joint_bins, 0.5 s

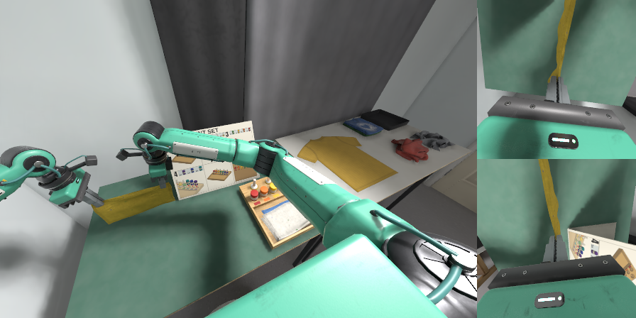R joints 73 7 -70 84 -108 98 -19, 597 80 177, 1 13 -99, 100 0 1, 2. L joints 78 55 -77 100 -88 85 -46, 599 285 176, 1 -21 -98, -100 -1 -1, 2. Torso joints 684. Base. Camera 134 -30 643, 69 -29 -66, -39 -92 0

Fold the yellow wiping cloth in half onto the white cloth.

117 164 134 181 134 136 142 1 127 118 126 160 121 126 170 3 127 128 128 128
